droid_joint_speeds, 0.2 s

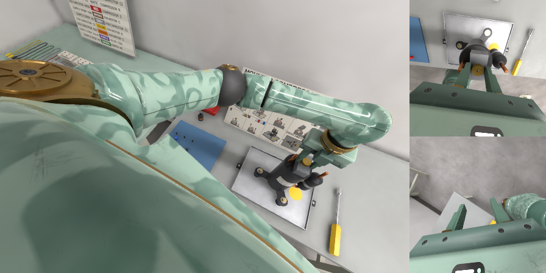R joints 42 80 -51 107 111 -125 8, 327 -515 320, -19 -31 -93, -87 50 1, 55. L joints 68 1 -81 75 101 -112 -62, 437 -50 274, 1 0 -100, 15 -99 0, 32. Torso joints 486. Base. Head 44 59. Camera 76 47 748, 37 36 -86, 69 -72 0

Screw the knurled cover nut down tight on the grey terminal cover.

[0.00, -0.01, 0.00, -0.01, 0.00, -0.01, 0.00, 0.50, 0.10, 0.01, -0.13, -0.04, 0.08, 0.15, 1.89, 0.71, 0.000, 0.000, 0.000, 0.00, 0.00, 0.00]
